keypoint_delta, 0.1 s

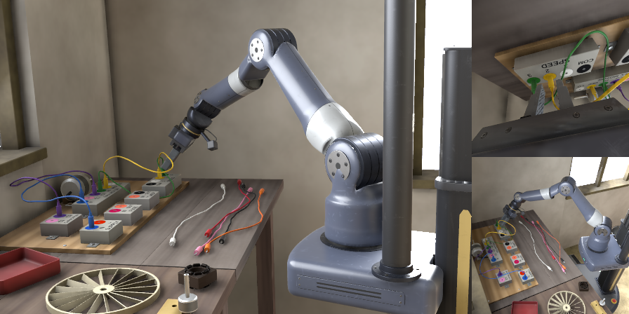R -218 371 1736, -59 80 12, -17 3 -99, 24. Base. Camera 458, -1 20 98, 100 4 0

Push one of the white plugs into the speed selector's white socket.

R505479498510506502518513501 B500500500
